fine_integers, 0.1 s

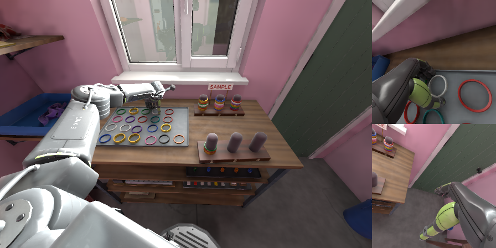R 450 -385 354, 0 0 -100, 100 0 0, 96, tips 15 -12 123, 21 106 124, 4 106 125, -13 107 122, -28 104 102. L 630 468 23, 0 1 -100, -52 -85 -1, 61, tips 15 -9 125, 20 -84 126, 4 -85 125, -13 -87 122, -28 -91 109. Base. Head 23 43. Camera 97 31 511, 67 28 -68, 39 -92 0
44980,-38533,35435,-22182,-22208,-1,9600,1495,-1202,12307,2111,10563,12425,395,10632,12533,-1254,10667,12163,-2814,10435,10224,62973,46817,2288,-30118,8528,111,6124,1547,-861,12458,2041,-8444,12550,374,-8527,12524,-1268,-8677,12176,-2815,-9066,10877,0,0,0,3990,7510

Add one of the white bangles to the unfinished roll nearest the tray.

45029,-38492,35444,-22182,-22206,5,9600,1492,-1200,12307,2113,10562,12425,393,10631,12533,-1256,10666,12164,-2815,10434,10224,62945,46482,1997,-30241,8586,74,6299,1547,-876,12458,2143,-8870,12466,371,-8543,12527,-1244,-8578,12270,-2807,-9082,10890,4,13,0,3987,7510
